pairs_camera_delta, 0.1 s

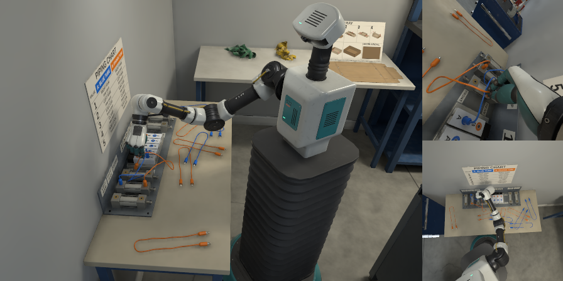R -294 65 1352, -10 79 61, -5 61 -79, 0, tips 14 45 124, 25 45 124, 6 45 63, -10 43 56, -22 42 51. Base. Camera 1864, 2 -79 -61

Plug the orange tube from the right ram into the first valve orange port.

position x=+16 y=-32 z=-34 rotation rx=+0.1 ry=-4.3 rz=-0.8 thumb thumb_x=+3 thumb_y=+15 thumb_z=-5 index index_x=-5 index_y=-9 index_z=-4 middle middle_x=+0 middle_y=+0 middle_z=+0 ring ring_x=+0 ring_y=+0 ring_z=+0 little little_x=+0 little_y=+0 little_z=+0 | base forward=+0 left=+0 turn_left=+0.0
